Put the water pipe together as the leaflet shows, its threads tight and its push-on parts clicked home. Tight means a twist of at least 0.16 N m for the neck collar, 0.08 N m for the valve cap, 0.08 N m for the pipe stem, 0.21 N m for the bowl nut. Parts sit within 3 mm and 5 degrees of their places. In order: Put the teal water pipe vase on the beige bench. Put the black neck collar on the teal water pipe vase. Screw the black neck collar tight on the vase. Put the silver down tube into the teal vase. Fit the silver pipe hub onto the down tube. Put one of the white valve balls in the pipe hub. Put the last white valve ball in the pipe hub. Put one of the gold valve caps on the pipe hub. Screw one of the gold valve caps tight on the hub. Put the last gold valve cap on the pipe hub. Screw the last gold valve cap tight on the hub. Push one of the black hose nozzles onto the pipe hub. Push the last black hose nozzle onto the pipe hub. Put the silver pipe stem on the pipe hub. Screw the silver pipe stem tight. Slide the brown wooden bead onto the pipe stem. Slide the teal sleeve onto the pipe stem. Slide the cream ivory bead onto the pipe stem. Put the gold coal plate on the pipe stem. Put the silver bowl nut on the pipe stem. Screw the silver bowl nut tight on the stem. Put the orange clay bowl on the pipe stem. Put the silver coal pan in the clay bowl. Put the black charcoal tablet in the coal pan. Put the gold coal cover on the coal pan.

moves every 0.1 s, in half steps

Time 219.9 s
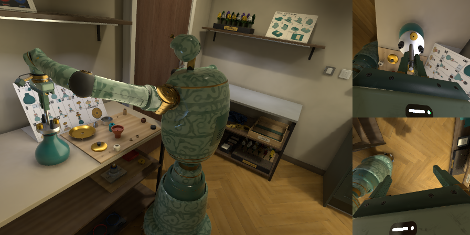C527 R584644643500600500554500584110e516599620 L368617460500600501417500556015e430568423

L500500500500506500500
L500500500500520500500
L500500500500542500500
L500500500502572500500
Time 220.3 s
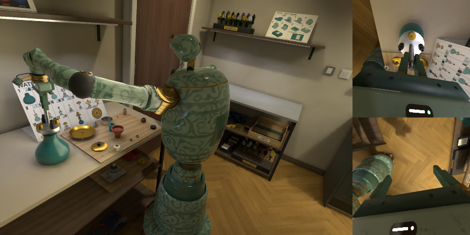C527 R584644643500600500554500584110e516599620 L368617460500600501433500575015e430569423

L500500500502594500500
L500500500500600500500
L500500500500602500500
L500500500502600500500
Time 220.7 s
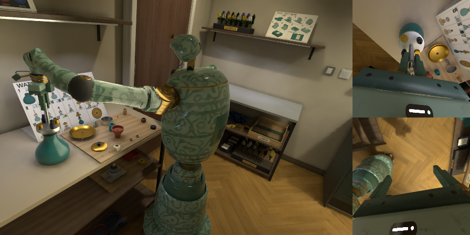C527 R584644643500600500554500584110e516599620 L368617460500600501504499600015e429573422

L500500500500602500500
L500498500500602500500e500508500
L500498500500600500500
L500498500500602500500
